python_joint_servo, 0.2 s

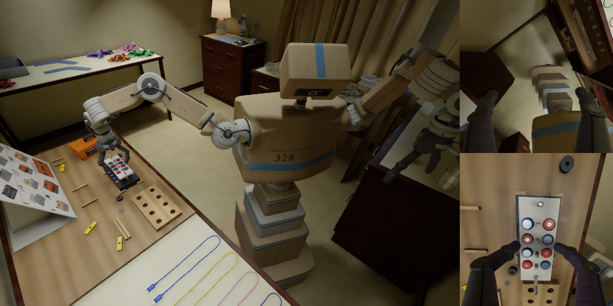R joints 46 137 -103 70 -53 48 -85, -144 -716 888, 0 1 -100, -50 87 1, 56, tips 0 -35 146, 0 38 147. L joints 160 1 -133 76 -83 72 -129, 370 173 1113, 0 0 -100, 0 -100 0, 126, tips 0 75 146, 0 -74 147. Torso joints 380. Base. Camera 672 -450 1556, -74 22 -64, 26 96 2
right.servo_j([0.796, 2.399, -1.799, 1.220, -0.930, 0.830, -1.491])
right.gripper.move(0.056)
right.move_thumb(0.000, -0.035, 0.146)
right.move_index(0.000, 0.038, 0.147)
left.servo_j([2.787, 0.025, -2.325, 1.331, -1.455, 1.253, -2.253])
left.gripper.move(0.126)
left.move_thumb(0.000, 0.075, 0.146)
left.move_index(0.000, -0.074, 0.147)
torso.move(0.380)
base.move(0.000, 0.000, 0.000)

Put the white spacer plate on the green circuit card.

right.servo_j([0.801, 2.398, -1.801, 1.224, -0.929, 0.821, -1.487])
right.gripper.move(0.041)
right.move_thumb(0.000, -0.031, 0.145)
right.move_index(0.000, 0.032, 0.146)
